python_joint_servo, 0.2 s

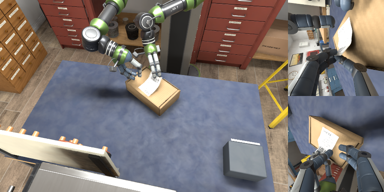R joints 7 16 67 69 -92 82, 563 -106 118, 2 50 -87, -4 -87 -50, 14, tips 0 -16 145, 12 15 147, -12 15 146. L joints -48 11 71 -29 -82 76, 534 -19 110, 82 43 -38, -40 -6 -92, 0, tips 0 5 145, 12 -5 146, -12 -5 146. Torso joints 782. Base. Camera 1080 101 764, -53 -18 -83, -27 96 -4
right.servo_j([0.118, 0.285, 1.172, 1.209, -1.605, 1.439])
right.gripper.move(0.014)
right.move_thumb(0.000, -0.016, 0.145)
right.move_index(0.012, 0.015, 0.147)
right.move_middle(-0.012, 0.015, 0.146)
left.servo_j([-0.840, 0.198, 1.240, -0.498, -1.423, 1.320])
left.gripper.move(0.000)
left.move_thumb(0.000, 0.005, 0.145)
left.move_index(0.012, -0.005, 0.146)
left.move_middle(-0.012, -0.005, 0.146)
torso.move(0.782)
base.move(0.000, 0.000, 0.000)

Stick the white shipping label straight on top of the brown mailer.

right.servo_j([0.084, 0.301, 1.138, 1.219, -1.558, 1.430])
left.servo_j([-0.839, 0.214, 1.219, -0.498, -1.436, 1.352])
left.move_thumb(0.000, 0.004, 0.144)
left.move_index(0.012, -0.003, 0.145)
left.move_middle(-0.012, -0.003, 0.145)
